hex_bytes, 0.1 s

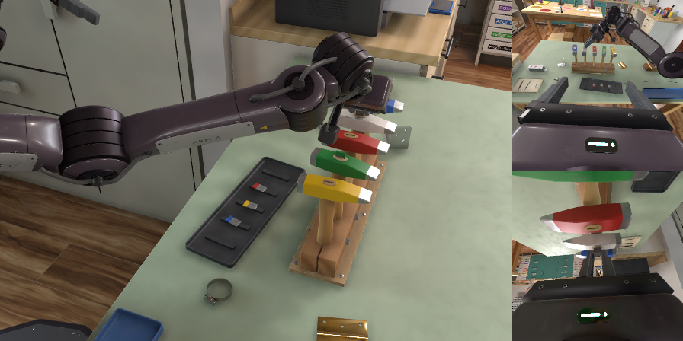R 164 513 785, 27 74 62, -92 1 40, 14. L -258 371 915, 83 38 -42, -45 0 -89, 110. Camera 716, -2 64 77, 100 3 0

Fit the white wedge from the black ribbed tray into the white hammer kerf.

8137FE819800800800FFF8018047FA800800800000
